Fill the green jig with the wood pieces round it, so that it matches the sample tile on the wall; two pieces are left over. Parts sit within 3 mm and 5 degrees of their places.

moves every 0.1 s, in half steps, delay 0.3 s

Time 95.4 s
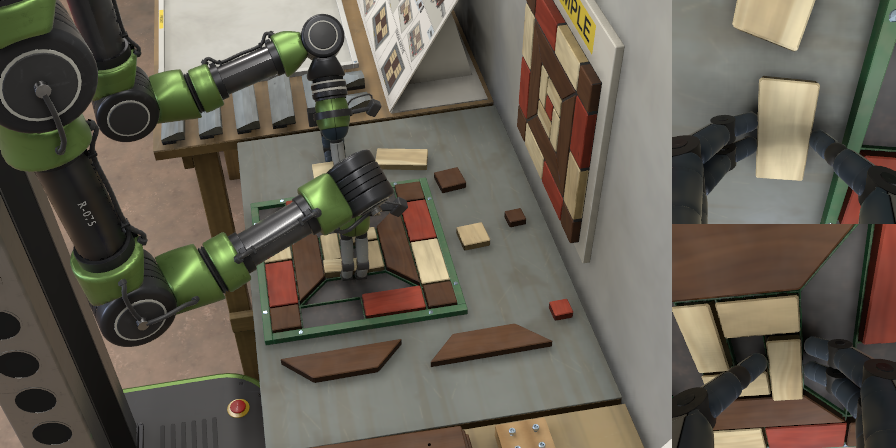C544 R487767507492600499514500401036t500474646i512528647m488526646e417720451 L482769568500600500513500401042t500530646i512471647m488471647e398720559

hold
Li500508498m500508498
R498496500 L500496498
R498488500 L500482498
R500476498 L500466496
R511472487 L497458482
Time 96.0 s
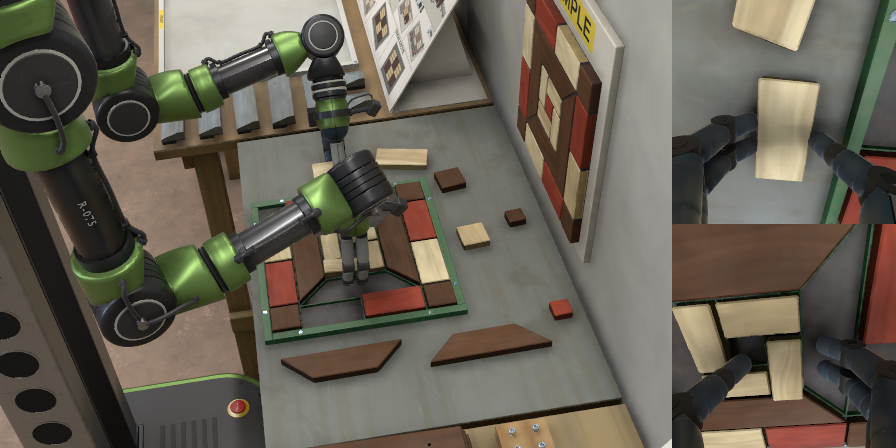C544 R487767507492600499514500401055t500463646i512535647m488536646e417720451 L482770568500600500513500401040t500528645i512471646m488471646e398720559

R527472475 L496458460
R556476453500500498500 L496464422
R582482431500500496500 L496468386
R605486410500500494500 L496478354
R617492400500498494500 L493488336
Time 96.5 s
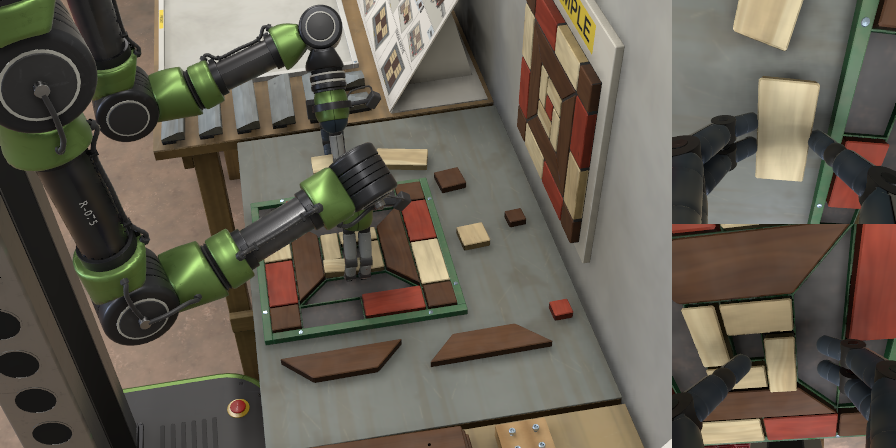C544 R490762505493600499514500401056t500463646i512535647m488536646e420720452 L482762563500600500513500401040t500529645i512471646m488471646e397720558

R623496395500498494500 L493496328
R623500395500498494500 L493498324
R619502400500500494500 L493500324
R611506406500500494500 L491502326
R588506425 L493506332
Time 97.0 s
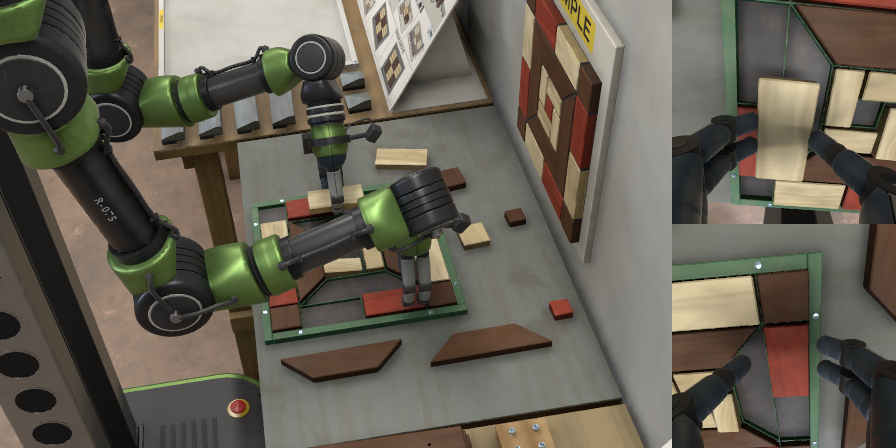C544 R515760484496600500515500401056t500463646i512536647m488536646e438717453 L481759530500600501513501401040t500529645i512471646m488471646e396720559

R561504447 L492512344
R530500470 L493514374498498500500
R511498489 L493512410
R500498498500500498500 L497506452
R498498502
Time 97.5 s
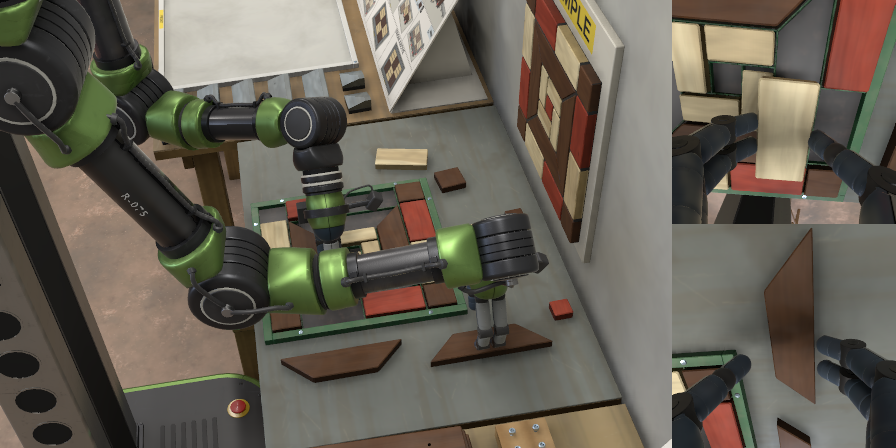C544 R537762467499600500515501401056t500463646i512536647m488536646e454711449 L480760492500600501513501401040t500529645i512471646m488471646e406720553

hold
L498500502
hold
hold
hold
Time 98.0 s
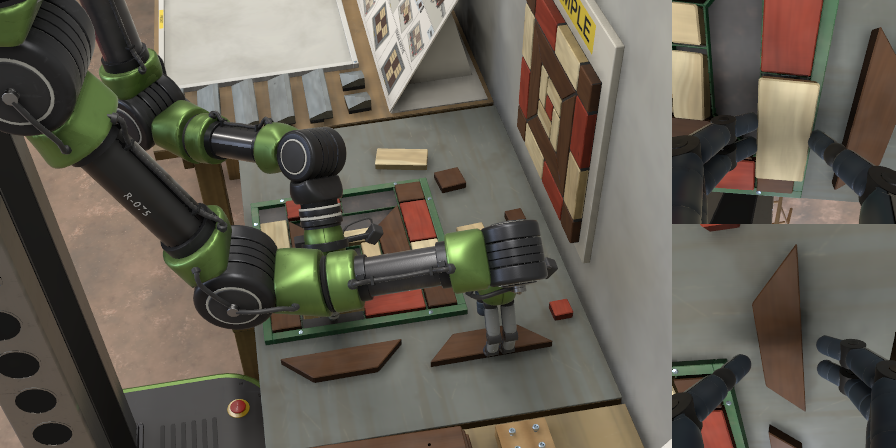C544 R537762466499600500515500401056t500463646i512536647m488536646e454711449 L480762483499600501514501401040t500529645i512471646m488471646e408719551

R498498502
R498498504 L498498504
hold
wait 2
R496514502 L498506500
R494528502 L498514502
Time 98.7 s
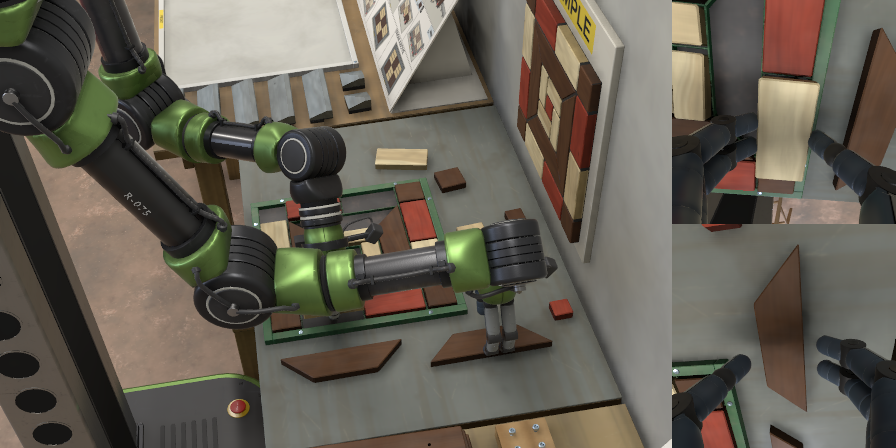C544 R537762466499600500515500401056t500463646i512536647m488536646e454711449 L480762484500600500514500401040t500529645i512471646m488471646e408719551

R494538502 L496520502
R496534502 L496522502
R498522502 L498520500
L498516500
hold
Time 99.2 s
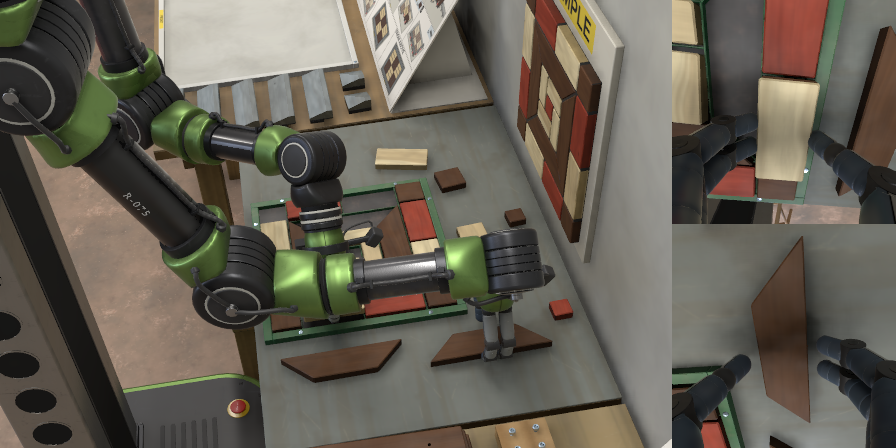C544 R537767466499600500515500401056t500463646i512536647m488536646e453711449 L479764484499600500514500401040t500529645i512471646m488471646e408719551

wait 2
Lt500495499i500504499m500504499
Lt500499500i500501500m500501500
Lt500502500i500498500m500498500
Lt500503500i500497500m500497500
Lt500504500i500496500m500496500
Lt500504500
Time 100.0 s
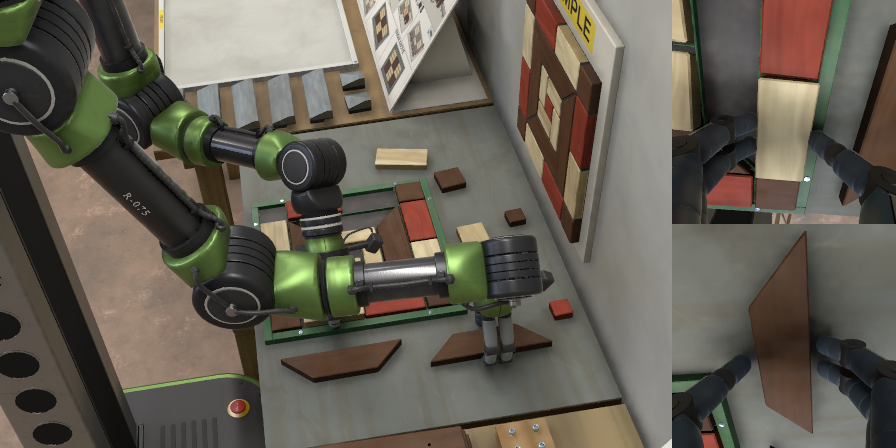C544 R537769467500600500515500401056t500463646i512536647m488536646e453711449 L479767484500600500514500401042t500529645i512470647m488470646e407719552

Lt500504500
Lt500504500
L498494502
L498482502i500499500
L498474508500504498500t500501501m500499500
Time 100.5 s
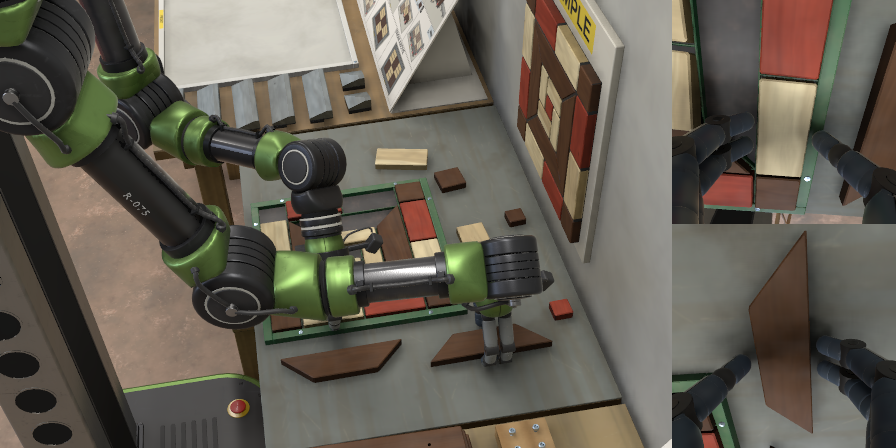C544 R537769467500600500515500401056t500463646i512536647m488536646e453711449 L479767484500600500514500401050t500534645i512467647m488467646e407719552

L497470520500512500500
L494476546500524500500
L492482577500540500500
L489490603500552500500
L488496617500558500500
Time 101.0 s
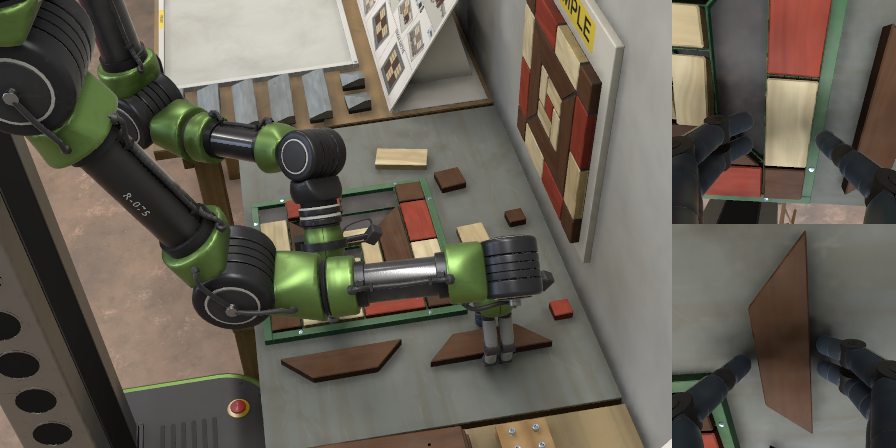C544 R537769467500600500515500401056t500463646i512536647m488536646e453711449 L479762487500600500507500400053t500536646i512466646m488466646e407720552

L488500609500554500500
L489504585500544500500
L493508554502528502500
L497518526502514502500
L498522508
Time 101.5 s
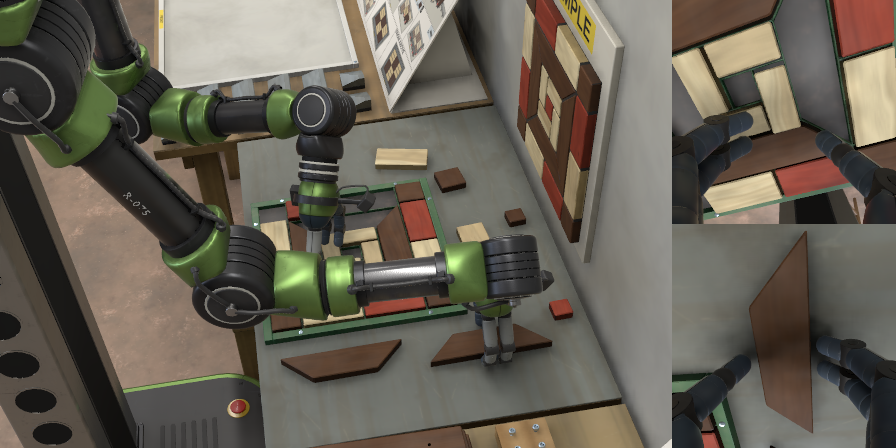C544 R537769467500600500515500401056t500463646i512536647m488536646e453711449 L477762510501600499468499405053t500536646i512466646m488466646e402720557

R498500500 L498518502
L500510502
L508502502
L514500501
L516500501
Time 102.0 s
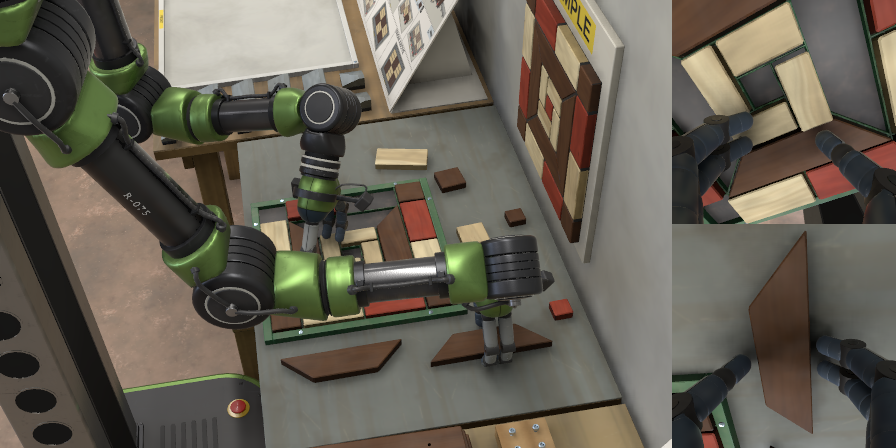C544 R537769467500600500515500401056t500463646i512536647m488536646e453711449 L477765514499600500462500407053t500536646i512466646m488466646e402720557

L512500503
hold
L500496502
L498488500
L498480500
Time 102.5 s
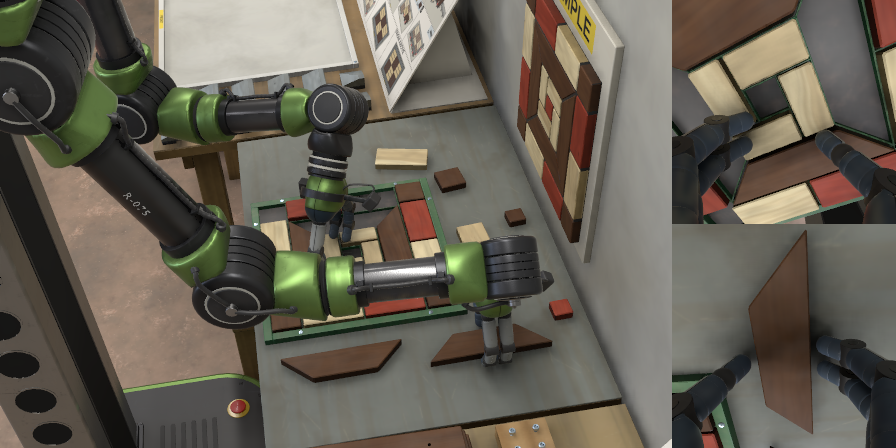C544 R537769467499600500515500401056t500463646i512536647m488536646e453711449 L480765514500600500462500407053t500536646i512466646m488466646e405720556

L498476500
L498482500
L498488500
hold
hold
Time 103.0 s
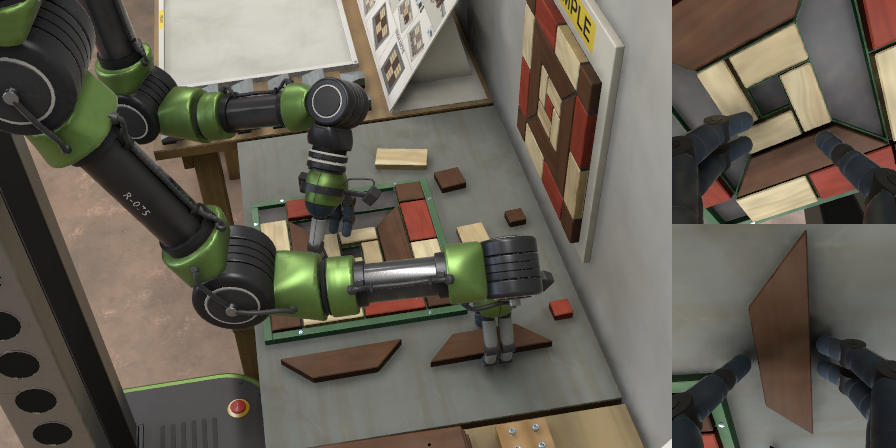C544 R537769467500600500515500401056t500463646i512536647m488536646e453711449 L480762514500600500462500407053t500536646i512466646m488466646e405720556

hold
Rt500504500i500496500m500496500 Lt500501500i500498500m500498500
Rt500505500i500495500m500495500
Rt500505500
Rt500505500i500495500m500495500
Rt500505500i500495500m500495500
Rt500505500i500495500m500495500
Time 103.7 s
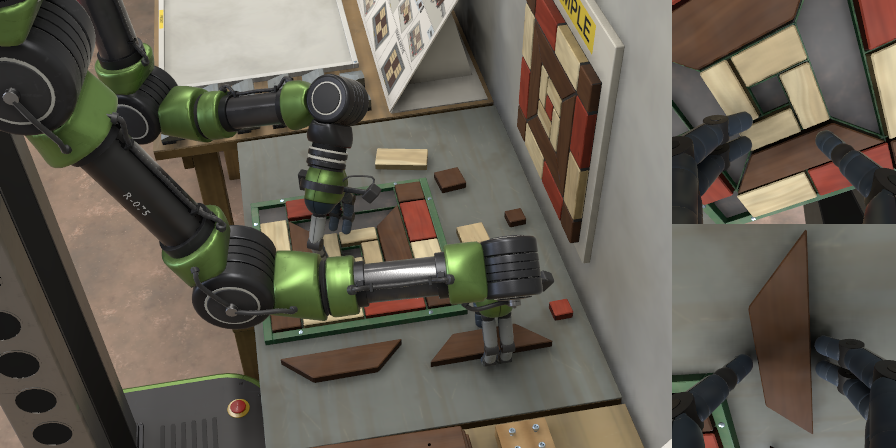C544 R537769467500600500515500401049t500466646i512532647m488533646e453711449 L480761514500600500462500407054t500536646i512465646m488465646e405720556

Rt500501500i500499500m500495500
Rt500503499i500498499m500498499
Rt500507498i500495499m500496499
Rt500511497i500492498m500494498
R498496500m500493498 L500500504
R498482500m500492499 L509498516500498500500
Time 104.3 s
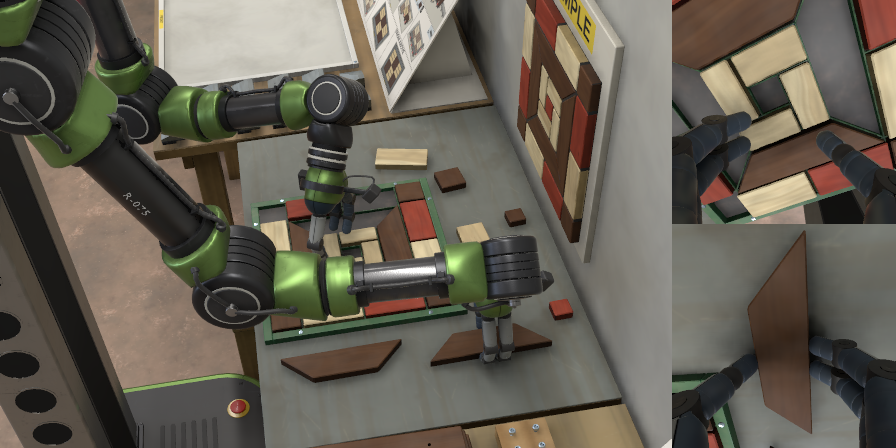C544 R537769467499600500515500401041t500470645i512529646m488529646e453711449 L480761514500600500462500407055t500537646i512464646m488464646e405720556

R496466502i500492498 L520496535500496500500
R488458507 L540492568500492500500
R475458515m500492498 L559490599500486498500
R452462533 L577490626500482498500
R427468550 L588494640502482500500
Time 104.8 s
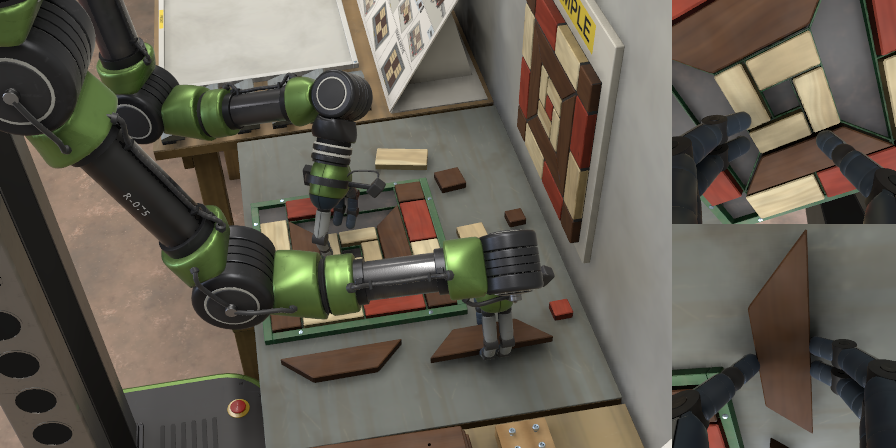C544 R536765467500600500515500401040t500471645i512528646m488528647e453711449 L483761520499600500464499407055t500537646i512464646m488464646e407720556

R401480565 L590498649502482500500
R384490574 L590502649502482500500
R376496579500502500500 L588506646502480500500
R374498581 L583508636502482500500
R380504577 L566508609502486498500
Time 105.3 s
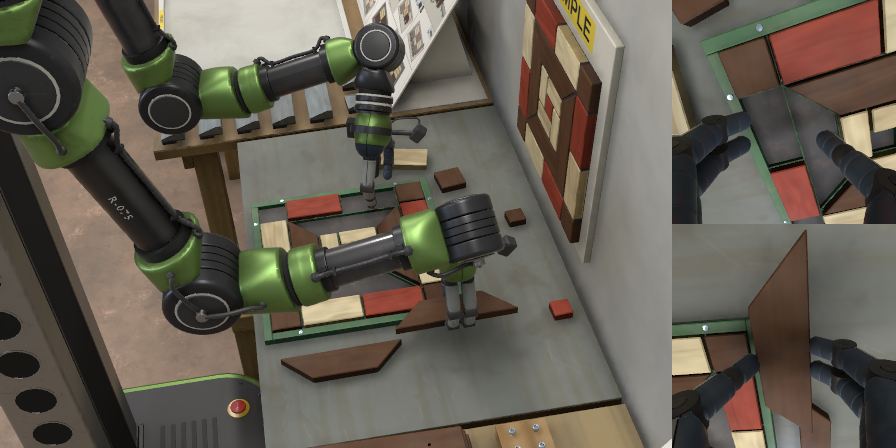C544 R520759478500600500515500401040t500471645i512528646m488528647e437717452 L503760550500600499478499402055t500537646i512464646m488464646e422717561

R390510570 L546506578502490498500
R411514555 L524502541
R436514537
R465510520 L502498502
hold
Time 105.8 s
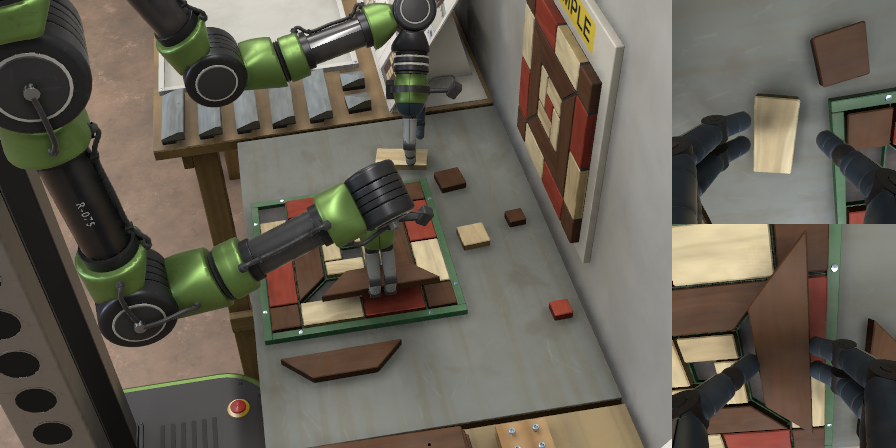C544 R494760495500600499514499401040t500471645i512528646m488528646e416720450 L517762573500600499488499401055t500537646i512464646m488464646e435712569

hold
hold
hold
hold
hold
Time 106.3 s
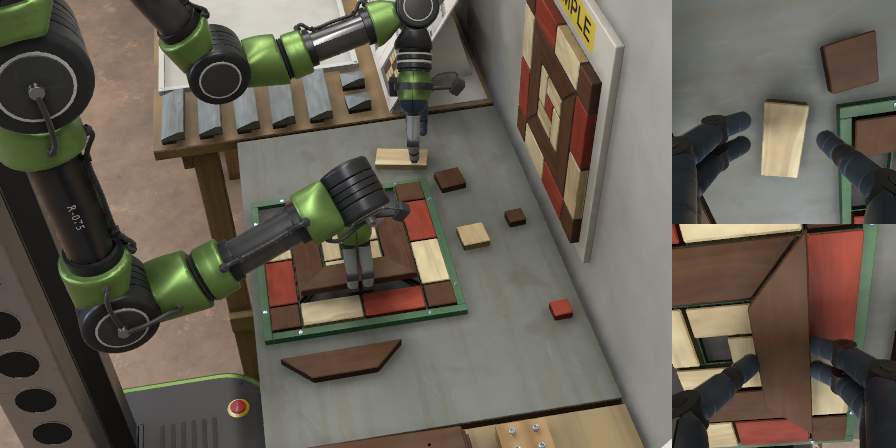C544 R490762497500600500514500401040t500471645i512528646m488528646e413720449 L517762573500600500488500401055t500537646i512464646m488464646e436712569

hold
R498500498500502500500 L498498498
hold
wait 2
R500502500 L496514498
R500508502 L496530498
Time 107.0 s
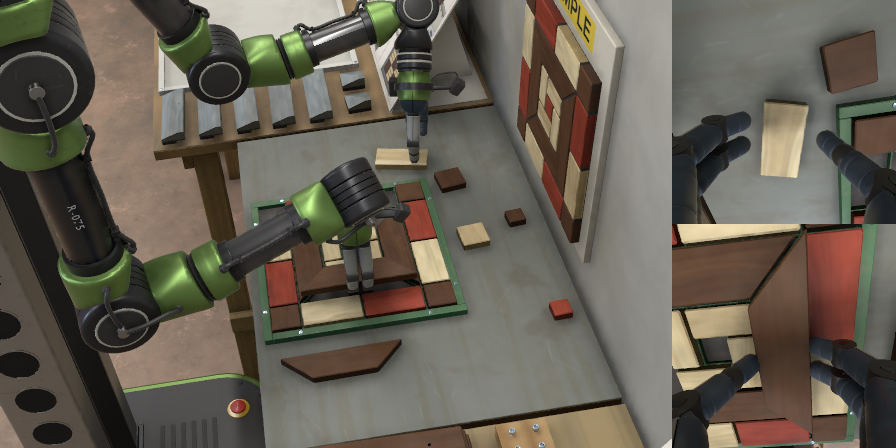C544 R490762497500600500513500401040t500471645i512528646m488528646e412720449 L517762573500600500488500401055t500537646i512464646m488464646e436712569

R500512502 L496540498
R500514500 L498536498
R498512498 L498524498
R498508498
R498504500
hold
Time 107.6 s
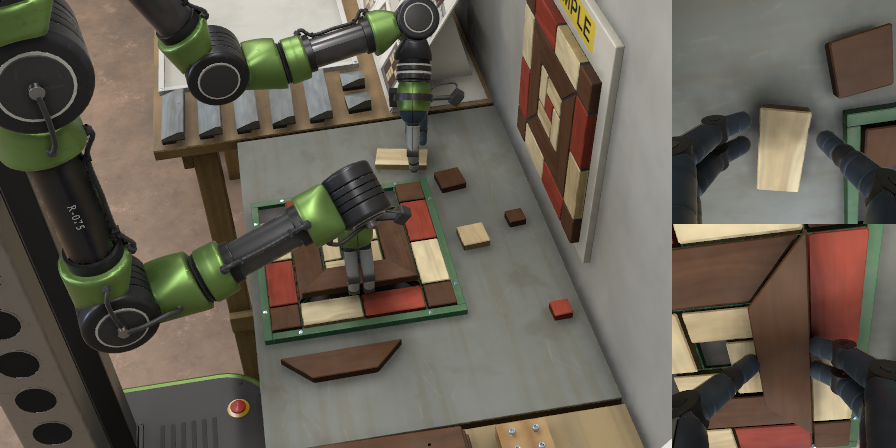C544 R490764498500600500513500401040t500471645i512528646m488528646e413720449 L517769573500600500488499401055t500537646i512464646m488464646e435712569

hold
hold
Rt500505499i500496499m500496499 Lt500495500i500505500m500505500
Rt500499500i500499500m500499500
Rt500498500i500502500m500501500 Lt500495500
Rt500497500i500503500m500503500 Lt500495500i500505500m500505500
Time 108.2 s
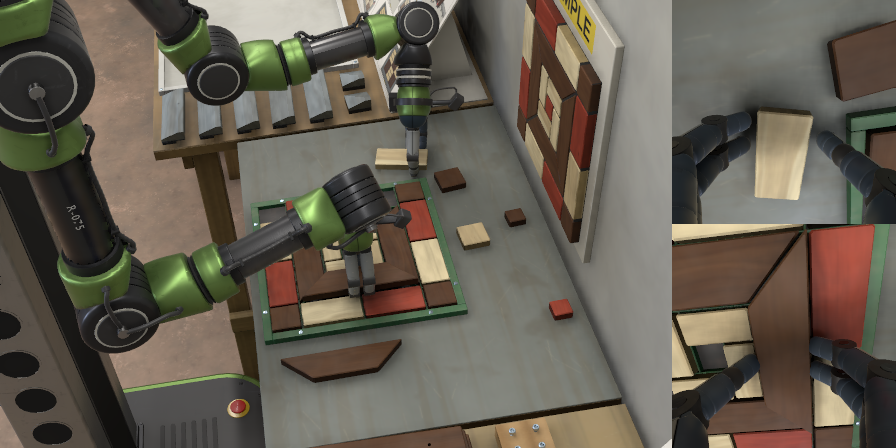C544 R490765498500600500513500401040t500471645i512528646m488528647e412720449 L517769573500600500488500401054t500536646i512465646m488465646e435712569

Rt500497500i500504500m500504500 Lt500495500i500505500m500505500
Rt500495500i500506500m500507500 Lt500495500i500505500m500505500
Rt500495500m500505500 Lt500499500i500501500m500501500
Lt500495498i500503499m500503499
Lt500492498i500506499m500505499
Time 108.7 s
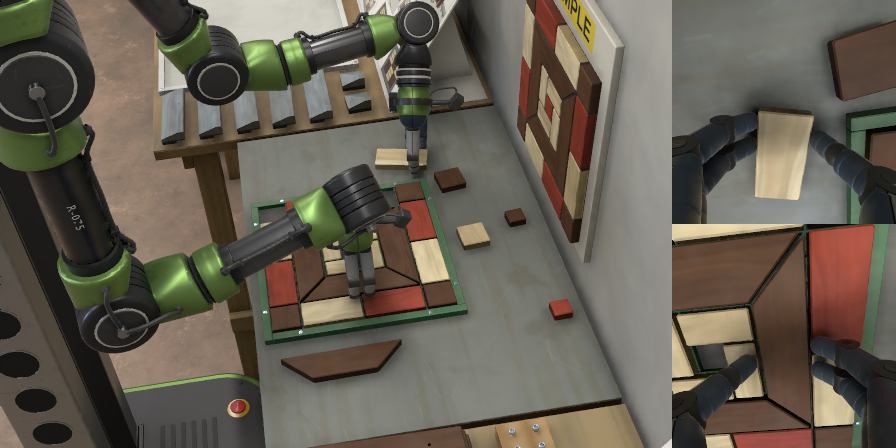C544 R490765498500600500513500401048t500467645i512532646m488532647e412720449 L517769573500600500488500401042t500530646i512471647m488471647e435712569

Lt500489497i500508498m500507498
R498496498 L498490500m500508498
R498488498 L498474500i500508498
R497482488 L496460494
R495480472 L491452484500496500500
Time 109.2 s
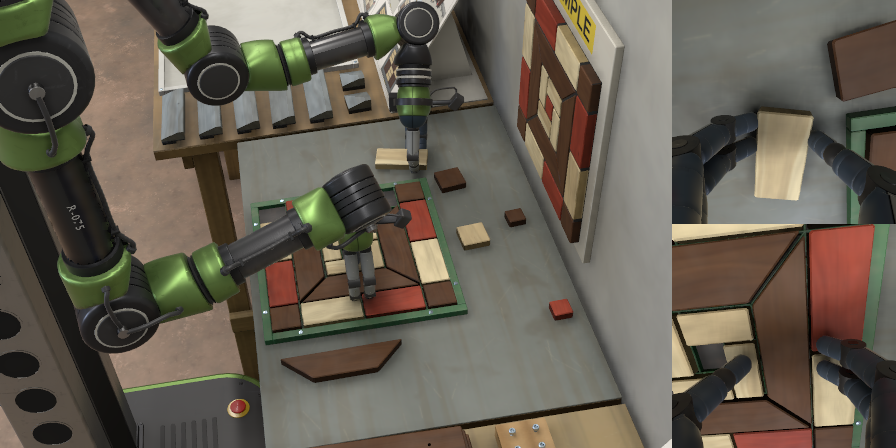C544 R490765498500600500513500401055t500463645i512536646m488535647e412720449 L517769573500600500488500401040t500528645i512471646m488471646e435712569

R489482439 L476456463500490500500
R481486401500498500500 L461464436500482500500
R475490369 L443478411500476500500
R472498349500496500500 L434490393500470500500
R475502361 L437502399500472500500
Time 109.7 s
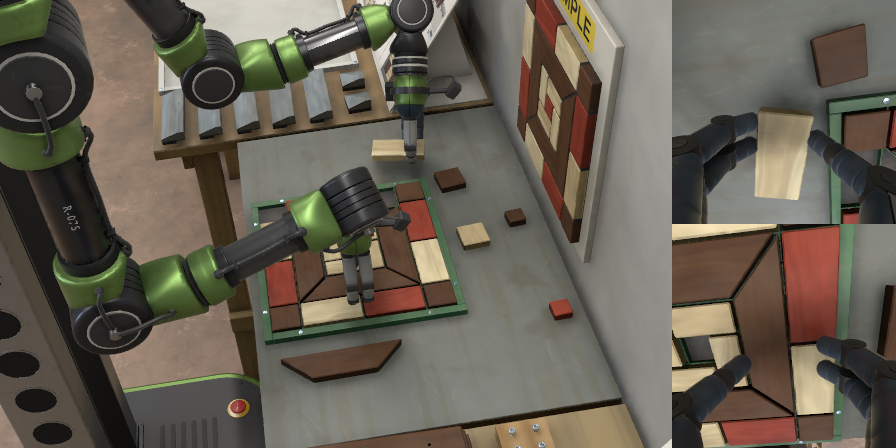C544 R489761488500600500513500401055t500463645i512536646m488535647e409720448 L513760567500600500494500400040t500528645i512471646m488471646e430714566

R480504391 L452514422500478500500
R488504431 L471518453498486500500
L487514481
R497502490
R498500498 L498500500
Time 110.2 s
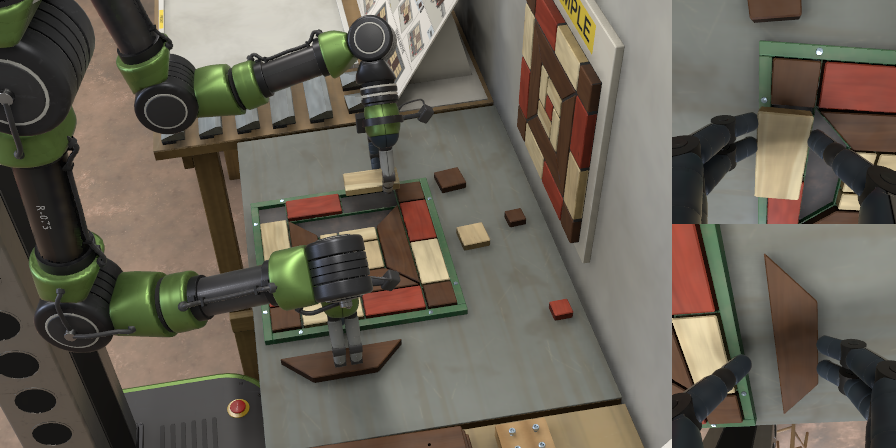C544 R484761461500600501515501401055t500463645i512536646m488535647e402720450 L502761548500600501512501401040t500528645i512471646m488471646e414719560

R498498498498498500500
hold
R498498500
R498508502 L498502500
R498524506500502500500 L496508502
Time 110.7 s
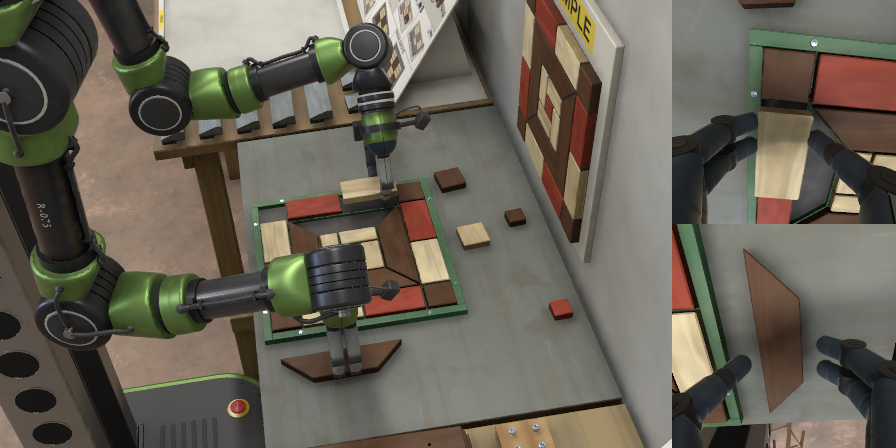C544 R484762459500600500516500401055t500463645i512536646m488535647e402720450 L501762547500600500513500401040t500528645i512471646m488471646e414719560

R498536506 L494516502
R498538504 L494520500
R498530502 L496520500
L498516500
L500510500
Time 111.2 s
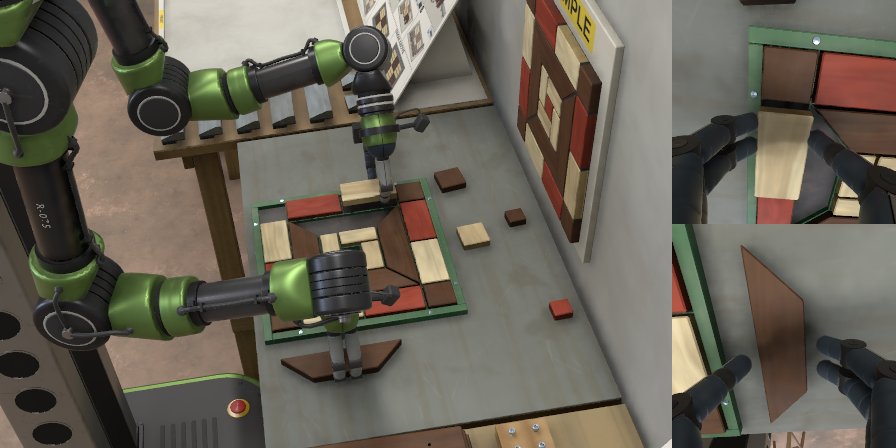C544 R484767460499600500515500401055t500463645i512536646m488535647e401720450 L501764547500600500513500401040t500528645i512471646m488471646e413719560

hold
hold
hold
Rt500504500i500496500m500496500 Lt500493499i500506499m500506499
Rt500505500i500495500m500495500 Lt500498500i500502500m500502500
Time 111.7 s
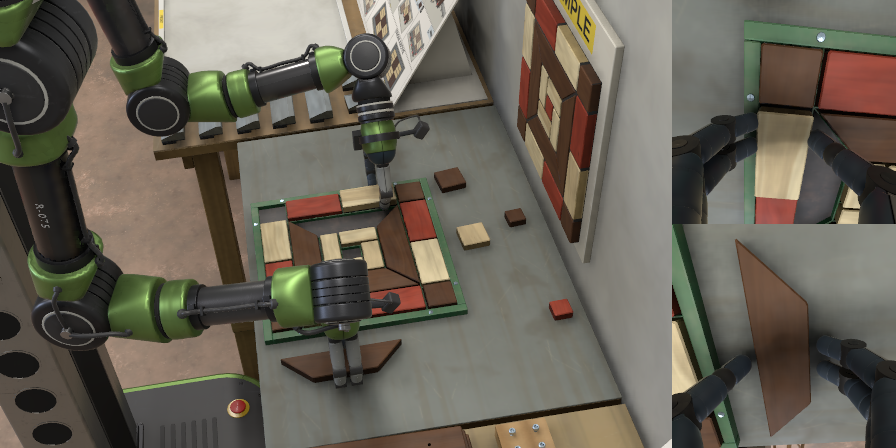C544 R484769460500600500515500401055t500463645i512536646m488535647e401719450 L501767547500600500513500401040t500528645i512471646m488471646e413719560

Lt500501500i500499500m500499500
Rt500504500i500495500m500495500 Lt500502500i500498500m500498500
Rt500504500i500495500m500495500 Lt500503500i500496500m500496500
Rt500504500i500495500m500495500 Lt500504500i500496500m500496500
Rt500499500i500495500m500495500 Lt500506500i500495500m500495500
Rt500502500i500498500m500498500
Rt500506499i500496499m500496499
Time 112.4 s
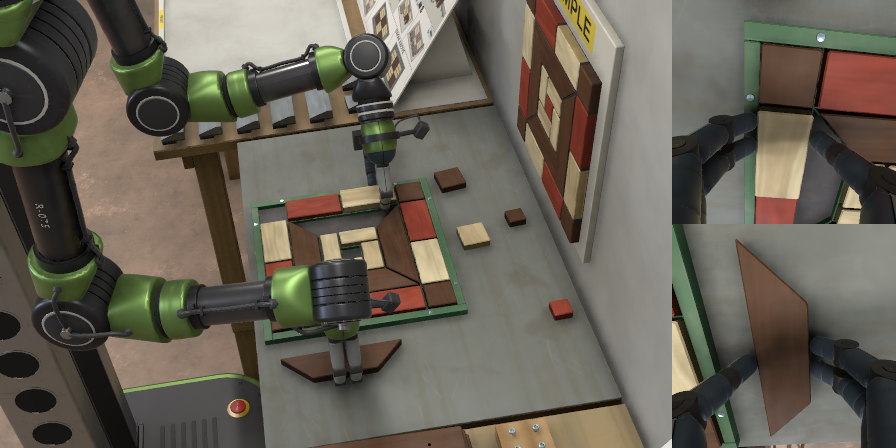C544 R484769460500600500515500401043t500469645i512529646m488529647e401719450 L501767547500600500513500401045t500531646i512468647m488468647e413719560

R498500500t500512497i500495498m500494498
R498498500 L498498500t500501500
R498484500i500493498m500492498 L498488500
R498468502 L500478500
R499458514t500509498i500491498 L512472505500498500500
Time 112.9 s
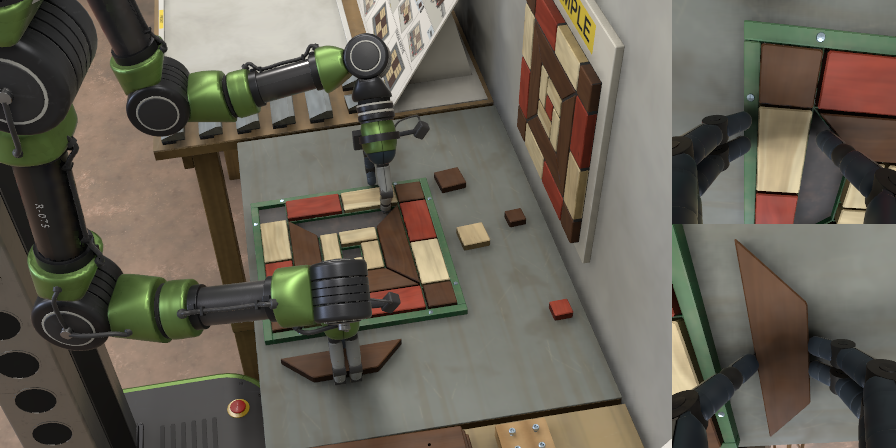C544 R484769460500600500515500401040t500471645i512528646m488528647e401719450 L501767547500600500513500401055t500536645i512465647m488464646e413719560

R498458534 L533474512500494500500
R500462566 L567480522500490500500
R501470598 L598486533500488500500
R503480624 L618492540500488500500
R501488640 L618498540500486500500
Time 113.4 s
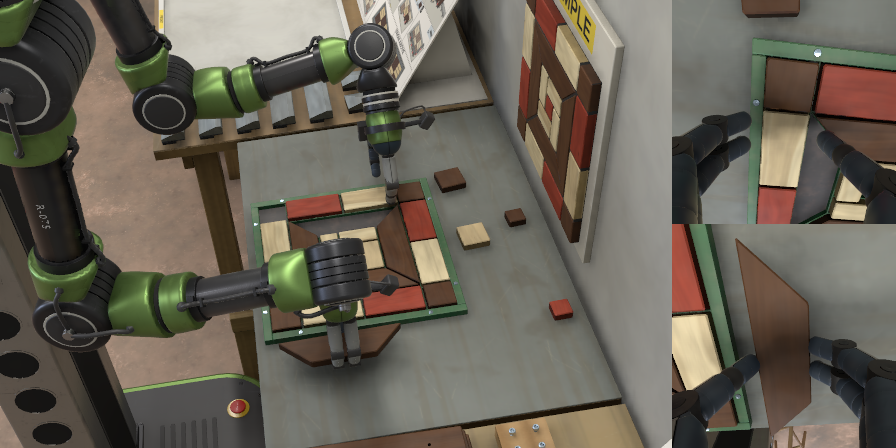C544 R484761466500600500515500401040t500471645i512528646m488528647e402720449 L506762549500600500516500401055t500537645i512464647m488464646e418718560

R500494648502502500500 L594500531502488498500
R498498652 L563500521502492498500
R500498652 L531500510
R500500650
R500506644
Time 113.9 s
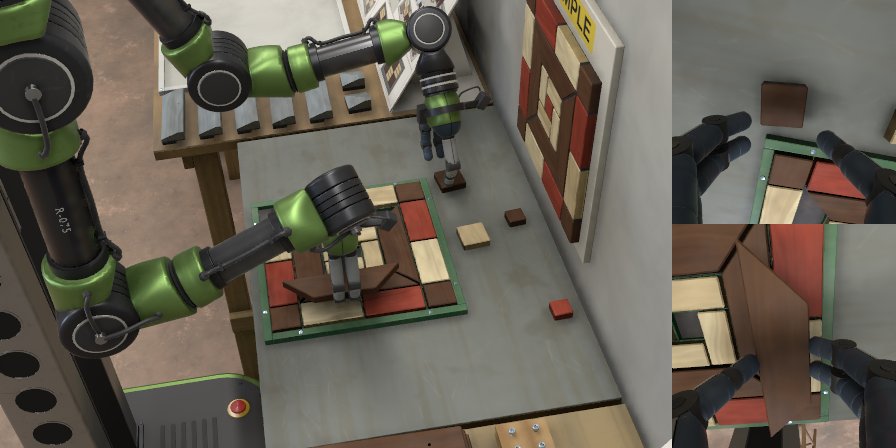C544 R485759496499600499515499401040t500471645i512528646m488528647e409720448 L530762557499600500525500403055t500537645i512464647m488464646e440710564

R499512634502502500500
R500514606
R500512576
R500508540
L498498498
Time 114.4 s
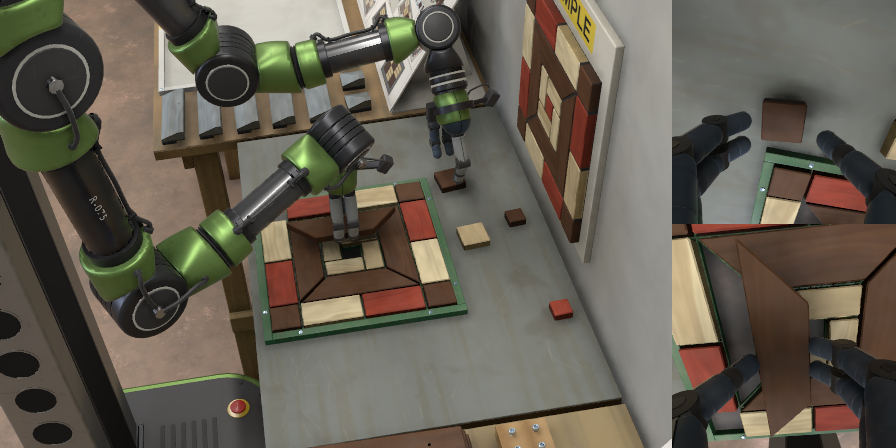C544 R485761528499600499514499401040t500471645i512528646m488528647e422720457 L531762558500600500526500403055t500537645i512464647m488464646e441710564

R500498504
R500498500502500498500
hold
hold
R498504500 L498514500
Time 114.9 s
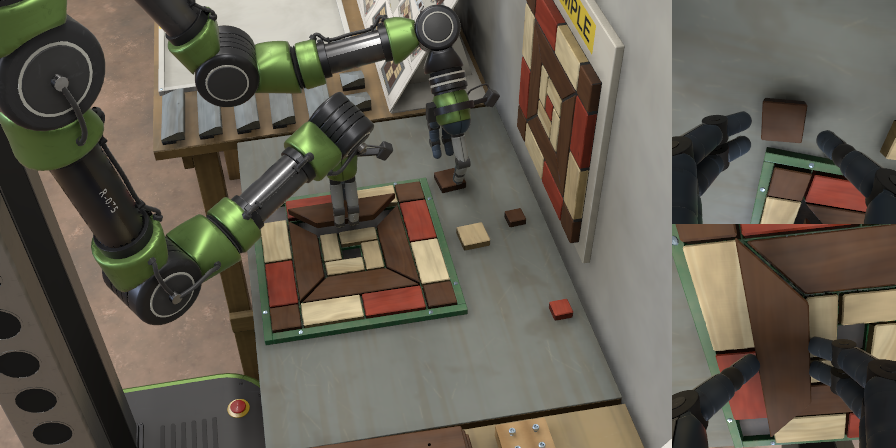C544 R485762533499600500514500401040t500471645i512528646m488528647e424719459 L531762557500600500526500403055t500537645i512464647m488464646e441710564

R498510500 L498530500
R498514500 L498540500
R498514500 L498536500
R498512498 L498522500
R498510498
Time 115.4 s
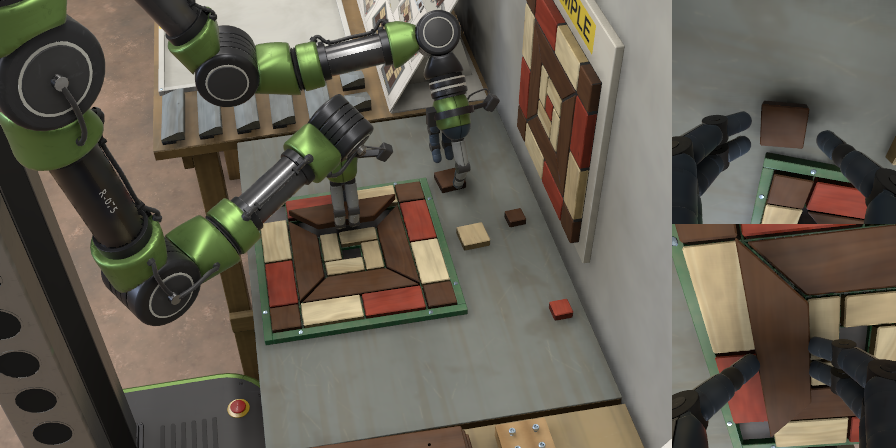C544 R485763533500600500514500401040t500471645i512528646m488528647e423719459 L531765558500600500526500403055t500537645i512464647m488464646e441710564

hold
hold
hold
Ri500492498 Lt500499500i500501500m500501500
Rt500504499i500496499m500496499 Lt500495500i500505500m500505500
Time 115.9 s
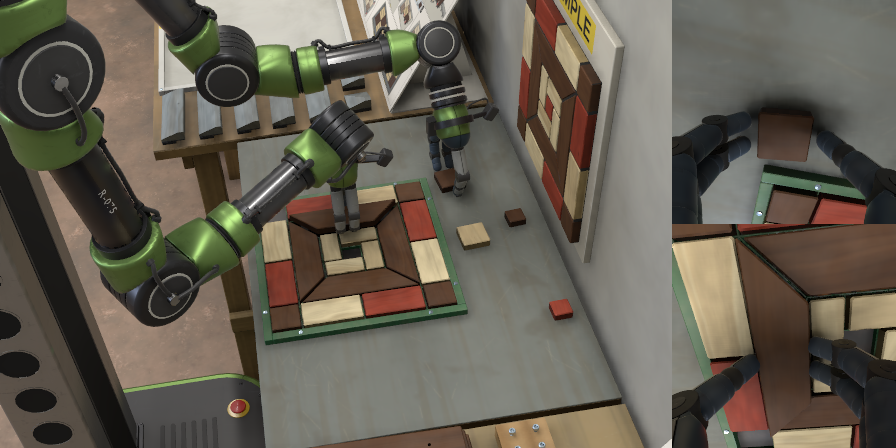C544 R485765533500600500514500401040t500471645i512528646m488528646e423719458 L531769558500600500526500403055t500537645i512464647m488464646e441710564

Rt500499500i500501500m500501500
Rt500498500i500502500m500502500 Lt500495500i500505500m500505500
Rt500498500i500503500m500503500 Lt500495500i500505500m500505500
Rt500497500i500504500m500504500 Lt500495500i500505500m500505500
Ri500504500m500505500 Lt500495500i500505500m500505500
Ri500504500 Lt500499500i500501500m500501500
Ri500503500m500504500 Lt500495499i500504499m500503499
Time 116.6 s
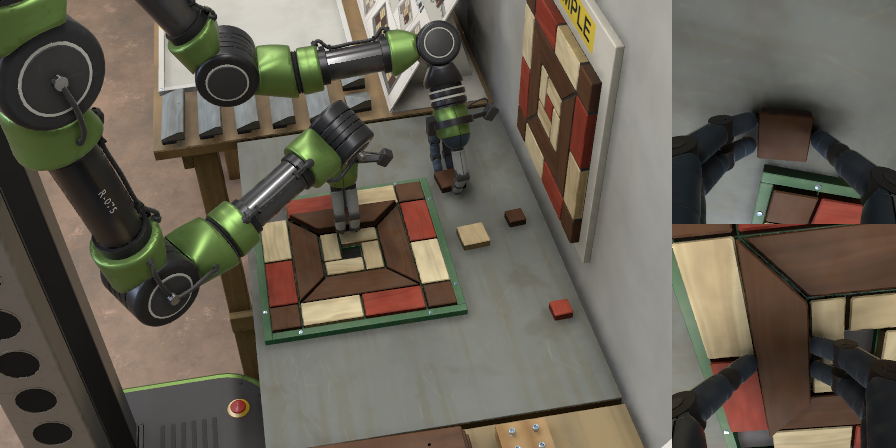C544 R485765533500600500514500401044t500468645i512530646m488529646e423719459 L531769558500600500526500403043t500531646i512470647m488470647e441710564

Ri500503500 Lt500491497i500506498m500506498
Lt500489497i500508498m500508498
R498496500m500502501 Li500508498
R498488500 Lm500508498
R500482500500494500500i500500501 Li500509498
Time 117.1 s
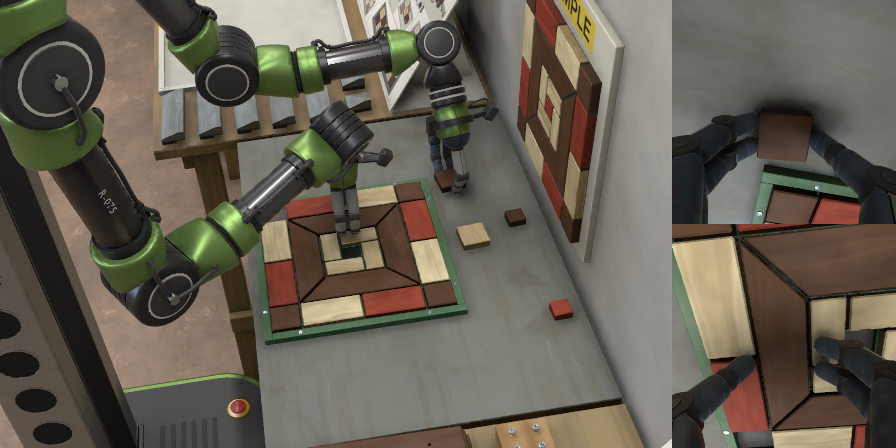C544 R485765533500600500514500401051t500466645i512534646m488534646e423719458 L531769558500600500526500403040t500529645i512471647m488471646e441710564

R502482498500484500500t500499500i500499500m500499500
R508486496500466498500
R514494491500446496500t500498501i500499500
R523500485500428494500
R531502478500416494500
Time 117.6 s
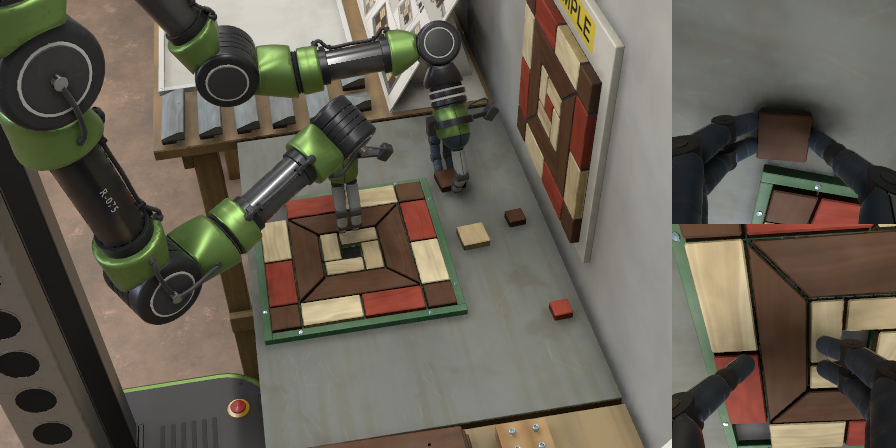C544 R486763533500600500523500403052t500466645i512535646m488535647e425719460 L531769558500600500526500403040t500529645i512472646m488472646e441710564

R547502477501410486500
R569498480505412476500
R591494487506416466500 L498488498
R608490490508418456500 L498472498
R618488488503420450500 L490462497
